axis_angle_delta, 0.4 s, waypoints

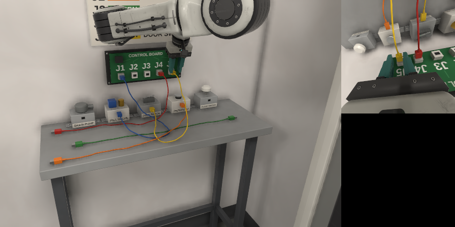R 879 -112 1049, 35 -1 -94, 4 100 0, 28. Base. Camera -176 353 1371, 84 -36 -42, -38 -92 2

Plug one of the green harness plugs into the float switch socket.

position: -4.8 -3.2 1.7; rotation: -0.01 0.03 -1.00 14.7
base: 0.0 0.0 0.0
